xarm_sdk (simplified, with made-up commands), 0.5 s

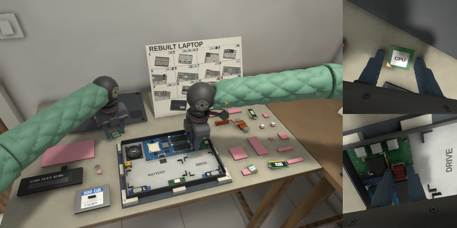R 766 32 36, 0 0 -100, -100 1 0, 21. L 912 311 12, 0 0 -100, 25 -97 0, 48. Camera 286 254 635, 72 -20 -66, -26 -97 1
right.set_servo_cartesian([765.9, 32.2, 36.3, -179.8, 0.2, -90.5])
right.set_gripper_position(165)
left.set_servo_cartesian([911.5, 311.2, 12.0, 180.0, -0.1, 14.6])
left.set_gripper_position(372)

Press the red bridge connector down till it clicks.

right.set_servo_cartesian([766.5, 31.2, 43.2, -179.8, 0.3, -90.5])
right.set_gripper_position(154)
left.set_servo_cartesian([911.8, 311.4, 10.2, 179.8, -0.2, 14.7])
left.set_gripper_position(218)
